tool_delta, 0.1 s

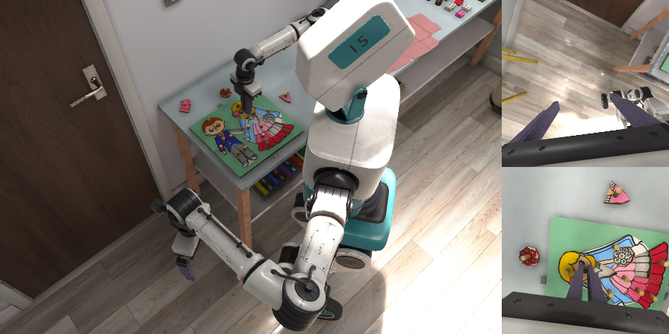R -44 1274 1105, 0 100 0, 65 0 -76, 10. L -156 1038 410, 0 100 0, 28 0 96, 128. Base. Camera 1304, -2 84 54, 100 2 0

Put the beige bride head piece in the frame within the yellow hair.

R500500501500500500517 L500500500 B500500500
